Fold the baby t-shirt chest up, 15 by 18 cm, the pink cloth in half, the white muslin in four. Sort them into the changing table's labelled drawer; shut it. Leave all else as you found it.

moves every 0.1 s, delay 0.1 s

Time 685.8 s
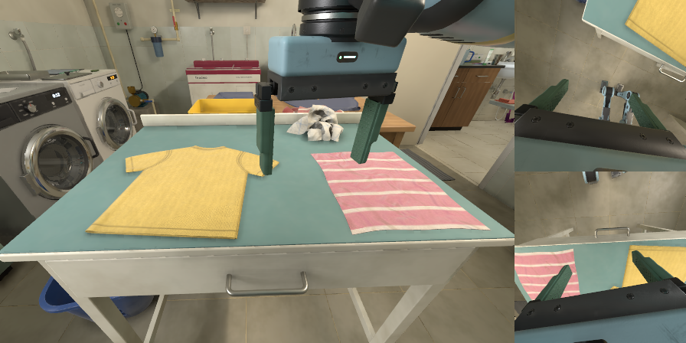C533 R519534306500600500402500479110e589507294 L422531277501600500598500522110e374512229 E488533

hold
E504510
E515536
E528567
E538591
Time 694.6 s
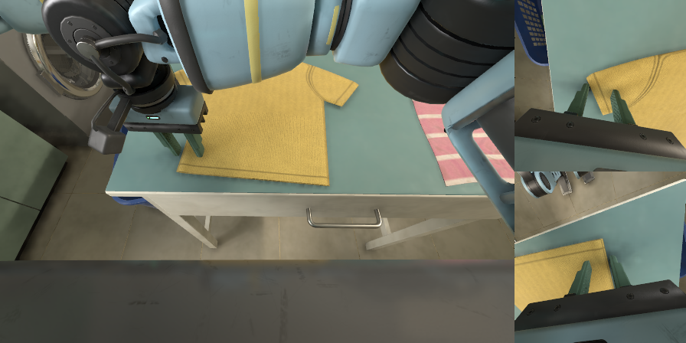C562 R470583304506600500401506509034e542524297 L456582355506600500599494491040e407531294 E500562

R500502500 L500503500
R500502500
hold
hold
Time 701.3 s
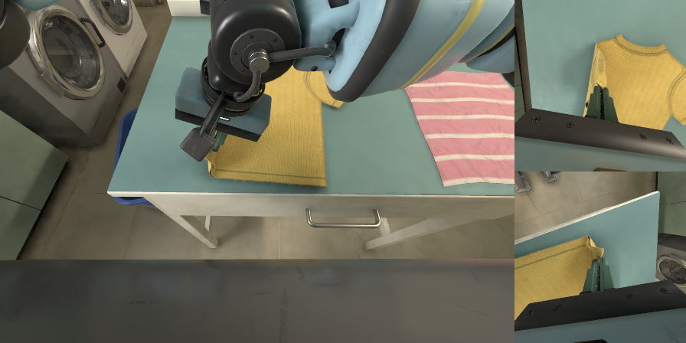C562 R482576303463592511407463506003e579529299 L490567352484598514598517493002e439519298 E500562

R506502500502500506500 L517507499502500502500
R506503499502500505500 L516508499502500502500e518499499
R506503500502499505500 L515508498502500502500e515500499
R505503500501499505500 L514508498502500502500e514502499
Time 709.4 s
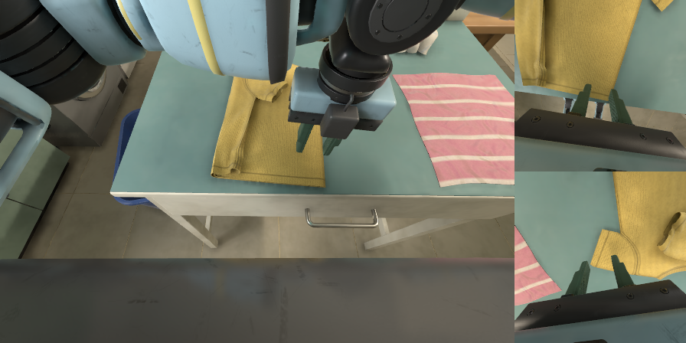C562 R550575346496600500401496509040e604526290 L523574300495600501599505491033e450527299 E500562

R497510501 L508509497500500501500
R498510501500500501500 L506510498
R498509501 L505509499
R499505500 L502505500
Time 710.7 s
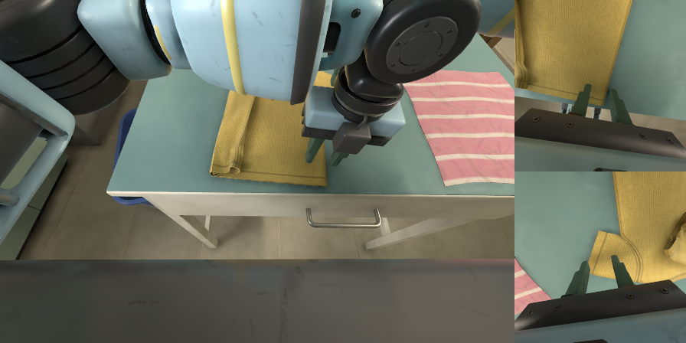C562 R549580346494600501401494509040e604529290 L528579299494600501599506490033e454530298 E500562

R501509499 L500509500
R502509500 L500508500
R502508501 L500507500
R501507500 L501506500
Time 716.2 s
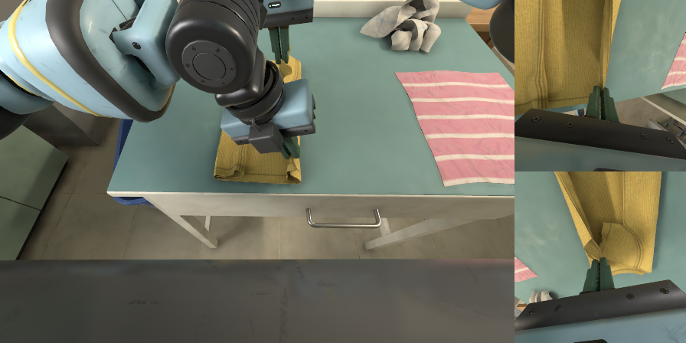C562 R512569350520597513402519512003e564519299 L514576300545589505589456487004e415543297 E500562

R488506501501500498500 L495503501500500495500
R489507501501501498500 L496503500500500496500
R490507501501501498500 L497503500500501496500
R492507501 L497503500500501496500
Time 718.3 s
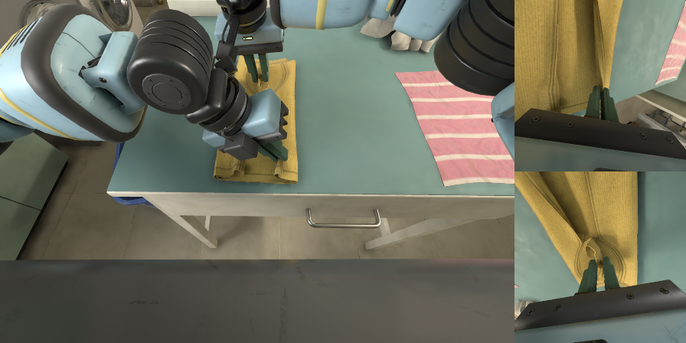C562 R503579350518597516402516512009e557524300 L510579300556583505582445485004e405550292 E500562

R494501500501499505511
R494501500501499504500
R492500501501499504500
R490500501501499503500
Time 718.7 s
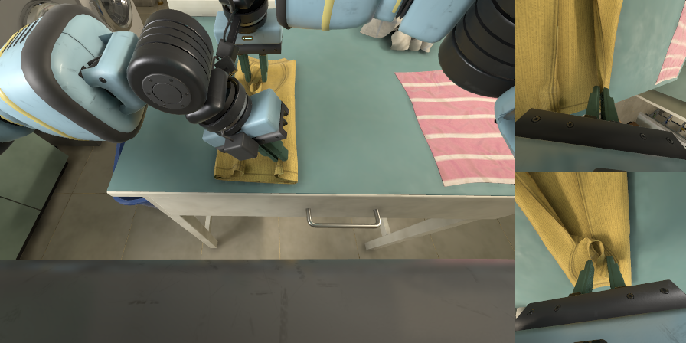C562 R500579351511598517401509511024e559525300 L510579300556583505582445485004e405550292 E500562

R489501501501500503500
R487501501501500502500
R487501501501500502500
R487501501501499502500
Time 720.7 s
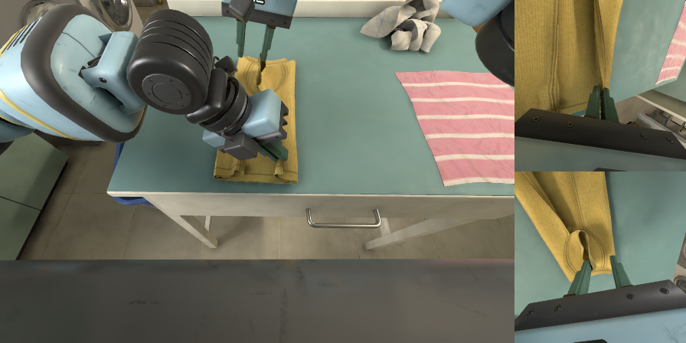C562 R500567353487598516401486507035e569523299 L510579300556582505582445485004e405550292 E500562

R540495506497500502500
R526497504
R509499501
hold
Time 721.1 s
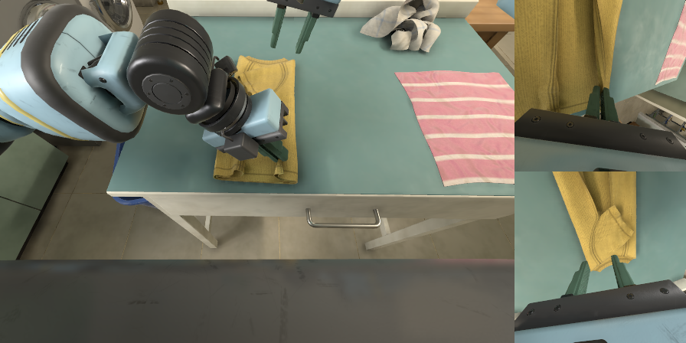C562 R516565355483598512402483507040e581524298 L510579300556583505582445485004e405550292 E500562

hold
hold
hold
hold
L498501500501499505504
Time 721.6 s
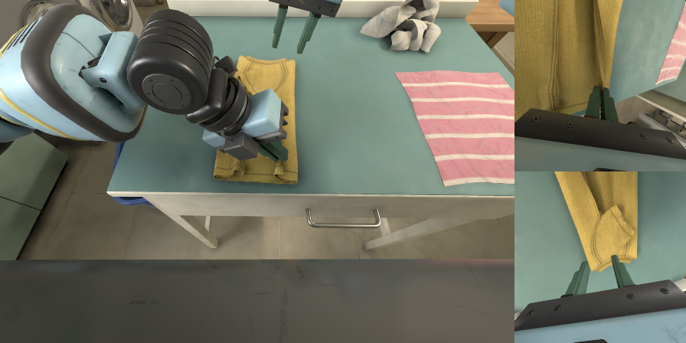C562 R516565355484598512402483507040e581524298 L510579300556583505582445485004e405550292 E500562

L497501500501498511508
L497501501500498514500
L497501501500499514506
L496501500500499514500
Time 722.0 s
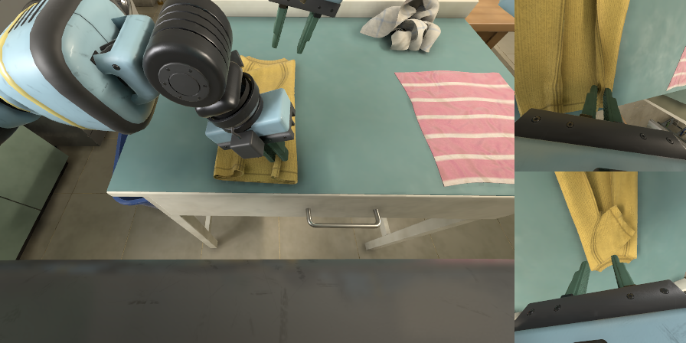C562 R516565355484598512402483507040e581524298 L509580301542590506590459487018e410546295 E500562

L496500500500498514509e520480507
L496500500500498515500
L496498500500499515509
L496496499499499515500
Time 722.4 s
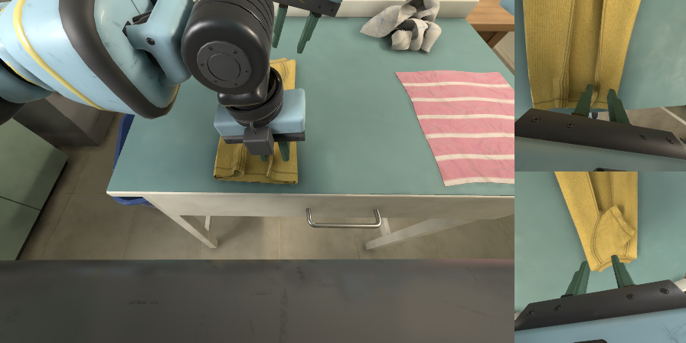C562 R516565355484598512402483507040e581524298 L507580300521597506597479489034e419537298 E500562

L496494499499499515510
L496493499500499515500
L495493499500499514516
L495496499499500510500
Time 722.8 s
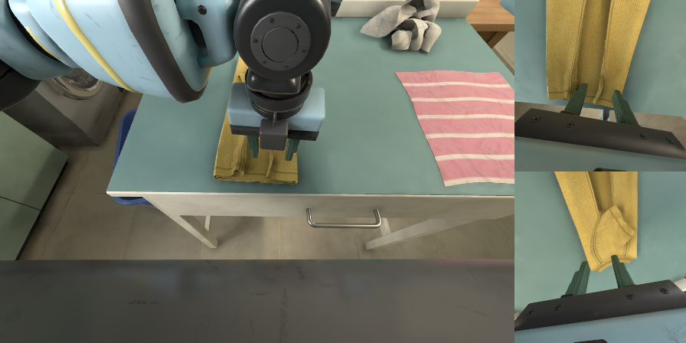C562 R516565355484598512402483507040e581524298 L506577300499600506600501490053e429530299 E500562

L495499499498500506523
L492501498498500502500
L490502498498500499527
L490503498498500497500
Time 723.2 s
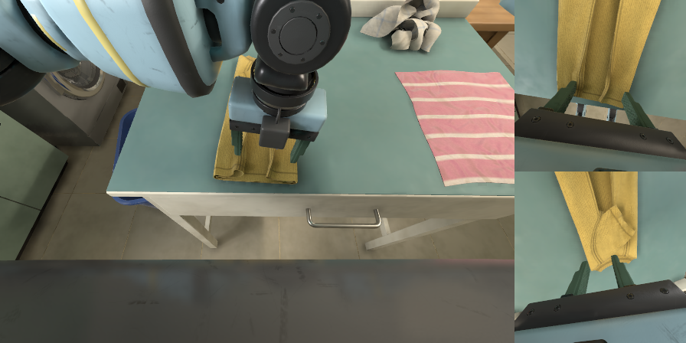C562 R516565355484598512402483507040e581524298 L503576299492600503599508490090e432528299 E500562

L492503498498500497500
L495504499499500497500
L498506499499500497500
L500508499499500497500
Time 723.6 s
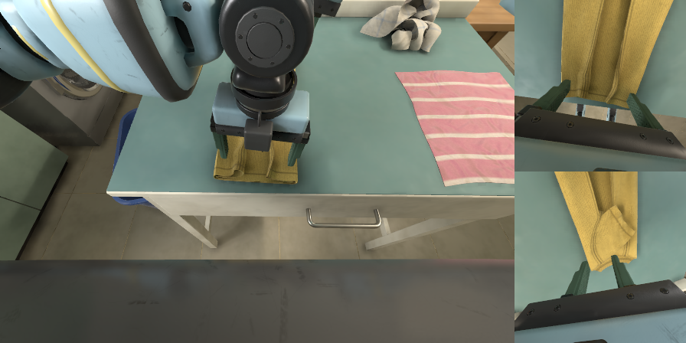C562 R516565355484598512402483507040e581524298 L500578299496600501599504490103e426531299 E500562

L501509499500500497500
L500506499500500498500
hold
hold
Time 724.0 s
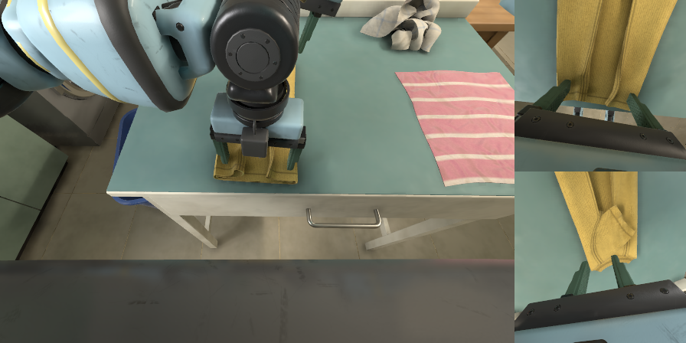C562 R516565355484598512402483507040e581524298 L500581298500600500600500490103e424534299 E500562

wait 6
L500500500500500500490
L500501499500500500490
L500501499500500500490
L500501499500500500490
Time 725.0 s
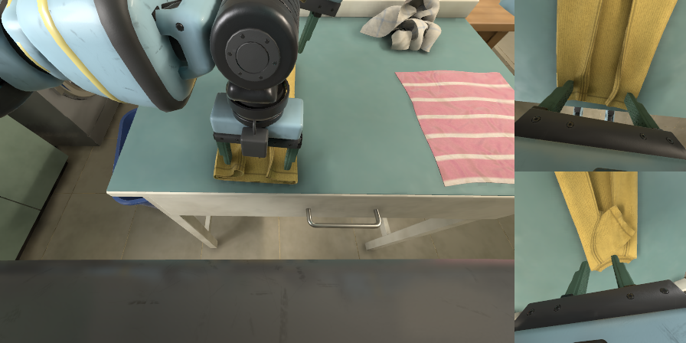C562 R516565355484598512402483507040e581524298 L500581298500600500600500490093e424534299 E500562

L500501500500500500490
L500501500500500500490
L500500500500500500497
hold
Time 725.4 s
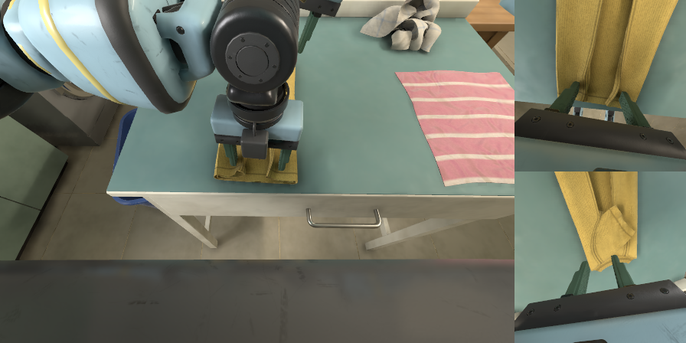C562 R516565355484598512402483507040e581524298 L500581298500600500600500490073e424534299 E500562

L500500500500500500497
hold
L500500500500500500493
Le499497500
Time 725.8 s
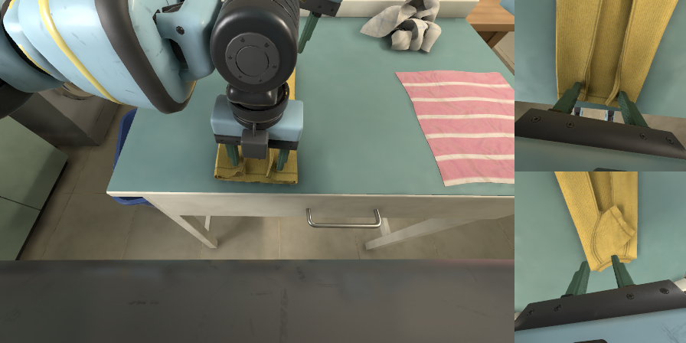C562 R516565355484598512402483507040e581524298 L500581298500600500600500490067e424534299 E500562

Re501497499 L500500500500500500497
hold
L500500500
L500500500500500500493
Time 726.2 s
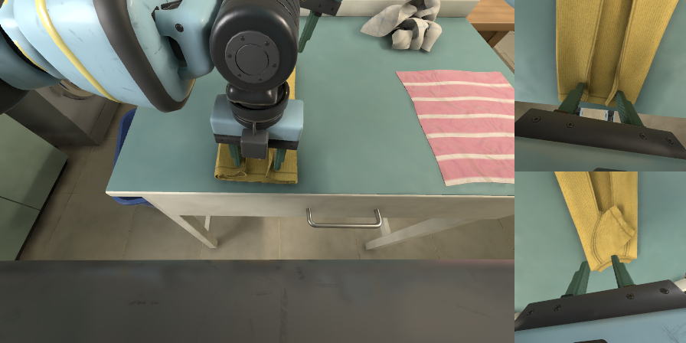C562 R516564355484598512402483507040e581523298 L500581298500600500600500490057e424533299 E500562

hold
L499501500500500500497
hold
L500500500
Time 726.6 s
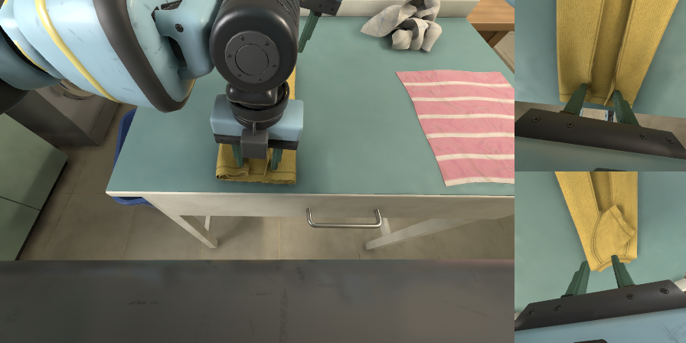C562 R516564355484598512402483507040e581523298 L500581298500600500600500490047e423533299 E500562

hold
L500500500500500500493
hold
L500500500500500500497
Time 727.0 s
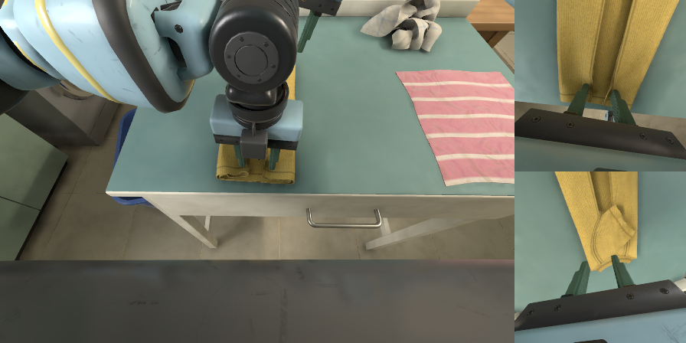C562 R516564355484598512402483507040e581523298 L500581298500600500600500490040e423533299 E500562

L500500500
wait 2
L500502500
L500504500
L500505500500500500503
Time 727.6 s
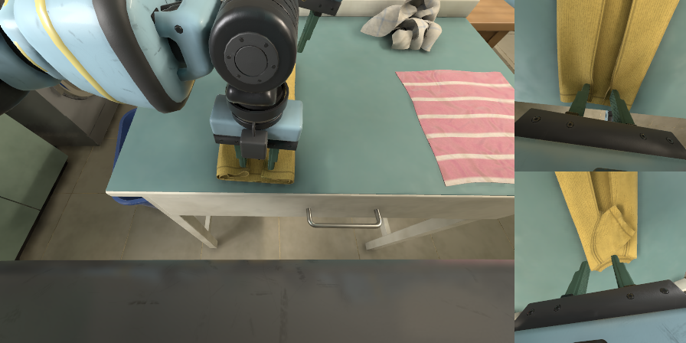C562 R516564355484598512402483507040e581523298 L500581298500600500600500490037e423533299 E500562

hold
L500501500500500500497
hold
hold
L500501500500500500509
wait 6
L500499500
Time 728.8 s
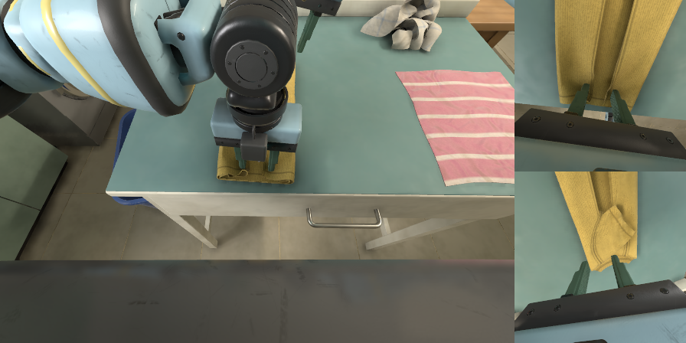C562 R516564355484598512402483507040e581523298 L500583298500600500600500490039e423534299 E500562

L500498500500500500505
L500498500
hold
hold
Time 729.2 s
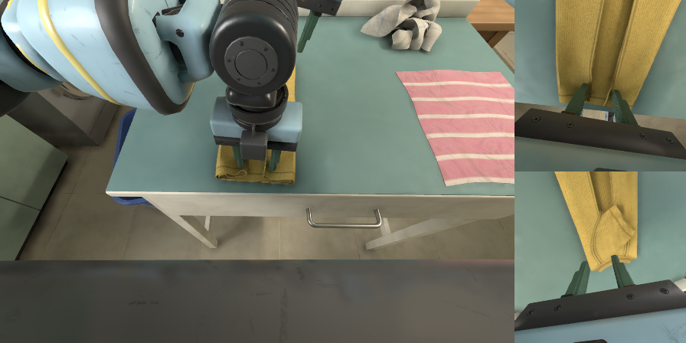C562 R516564355484598512402483507040e581523298 L500582298500600500600500490044e423534299 E500562

L499500500500500500505
hold
L499500500500500500505
hold
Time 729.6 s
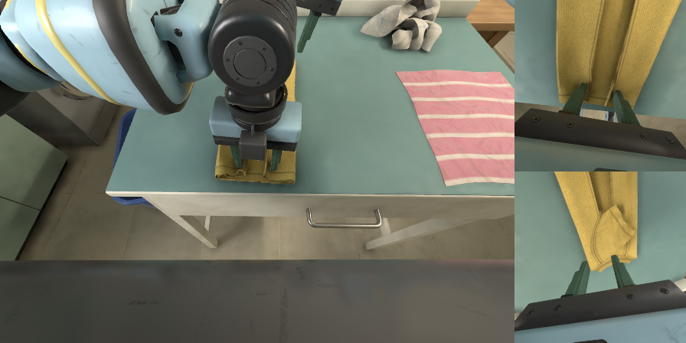C562 R516564355484598512402483507040e581523298 L499582298500600500600500490054e423534298 E500562

L500500500500500500505
hold
L499500500
hold
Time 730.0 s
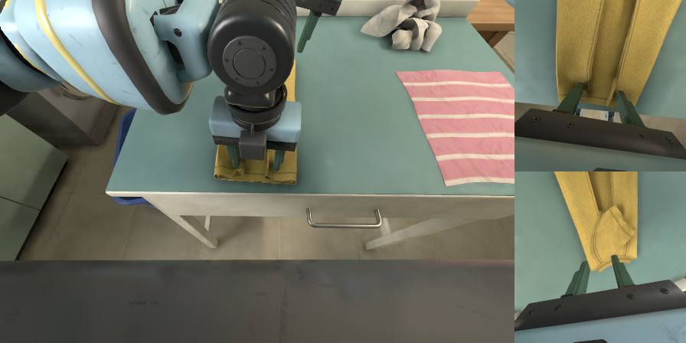C562 R516564355484598512402483507040e581523298 L499582298500600500600500490059e423534298 E500562

hold
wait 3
R501500500499503501500 L500495500
R502500499498506501500 L500489500
R503500499498508501500 L500486501
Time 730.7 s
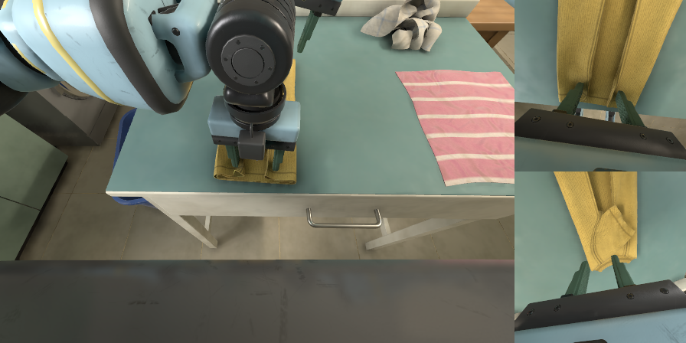C562 R516564355484598512402482509040e581523298 L499581298500600500600500490059e423533298 E500562

R503499499498509501500 L499485501
R503499499497509501500 L499485501
R503499499497510501500 L499486501
R504500500497511501500 L498488503500504499500
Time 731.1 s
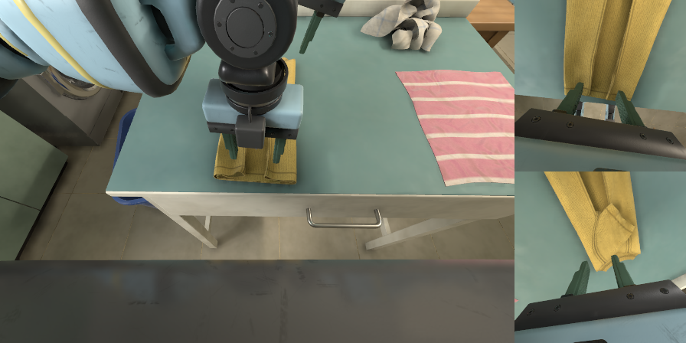C562 R517564355483598510404481522040e582523297 L499575298500600500600500490059e423530298 E500562

R504500500497511501503 L496489504500508499500
R504500499497512501500 L492490508501511498500
R504499499497512501500 L488490513501514498497e485495496
R505499499497513502500 L483491518501516498500
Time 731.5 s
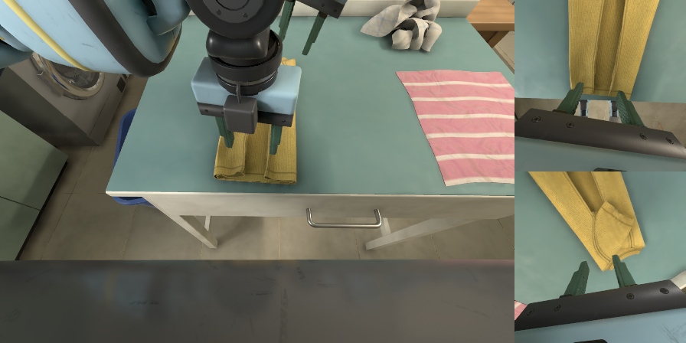C562 R519564354484598509411481542043e583523297 L496569301503600501597498477059e418528297 E500562

R505499499497514502500 L480491522501516497500
R505500499496514501500 L477492526501516497500
R504499499496514501500 L475491530501517497500
R504499499496514502500 L474492532501517497500
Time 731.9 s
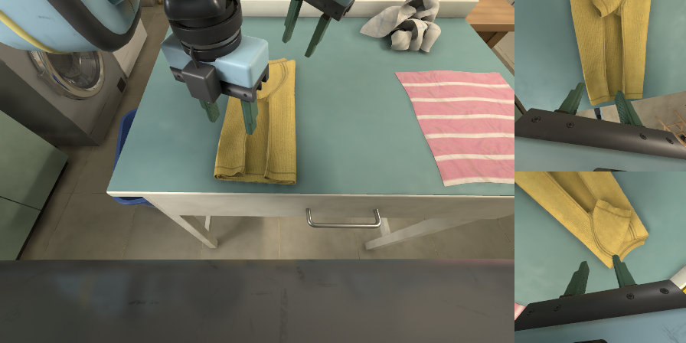C562 R521564354483598507421482558043e584523297 L488566309507600501590494457056e411529295 E500562

R505499499496514502503 L476493532501517498497
R505499499496514502500 L479495531501517498497
R505499499496515502500 L482497531501518497500
R505499499496515501500 L487498528502518497500
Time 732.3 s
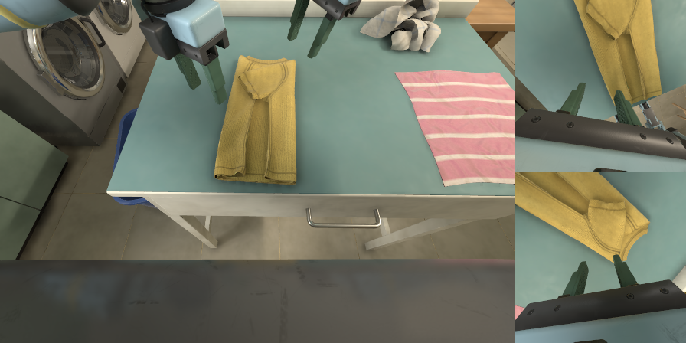C562 R523564354482598505436484575046e586523297 L478563323511599500575491435053e405531293 E500562

R505499499497514501500 L492499525503517498500
R505499499497514502500 L496499523503518498500
R505500499496514502500 L498500522503518498500
R505500499496514502500 L499500521503517498500e506498502
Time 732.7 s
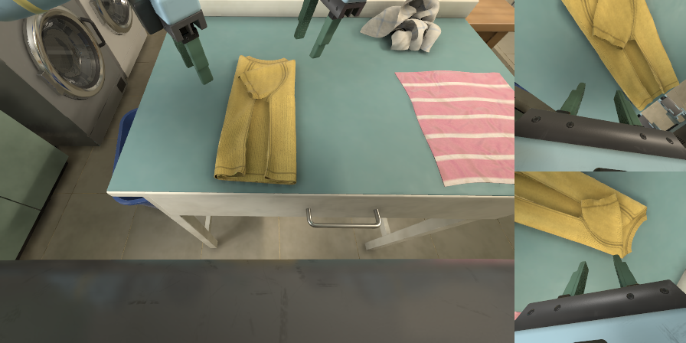C562 R525563353480598504454487588046e588523296 L473562335515599499555491417053e405532293 E500562

R505499499496514501500 L500500520503516497500
R504498499497513501500 L501499519503515498500
R504499499497512501503 L501500518504515498500
R504500499497512502500 L502500517503515498500
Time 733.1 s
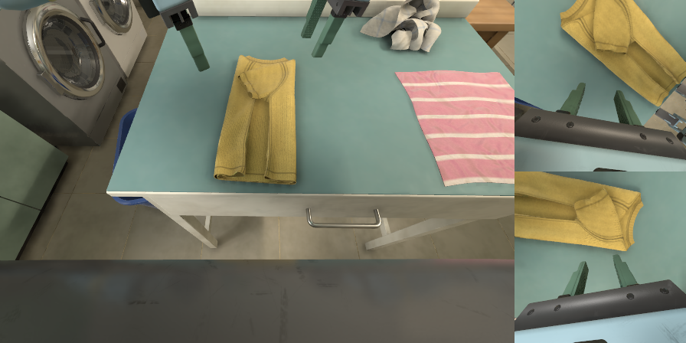C562 R527563353479598503474491596046e590523295 L473562343519598499532493406053e409532295 E500562

R504500499497512502500 L503500516503514498497
R504499500497511501500e504495498 L505500515503513498500
R503499500497510501500e502496498 L505500514503512498500
R502499499498509501500 L505500512502511499500
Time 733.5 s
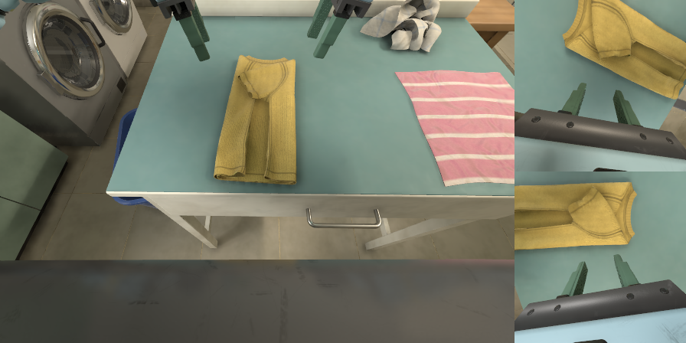C562 R529562352477597503492496600049e592522294 L474562350522598499511496401050e414531296 E500562

R503499499498509501500 L506499511502510499500
R503499499498508501500 L506500510502510499500
R502500500498507501500 L506500509502509499500
R501500500
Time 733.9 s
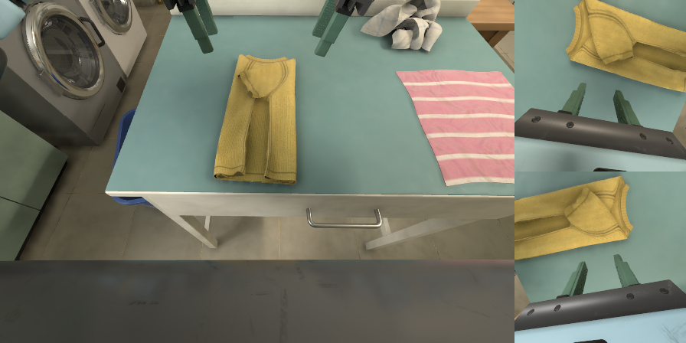C562 R530562352476597503506499600049e593521294 L477561355524597498494499400050e420531298 E500562

L501500501
R500500500500500500500
R500500500 L500500500500500499500
hold
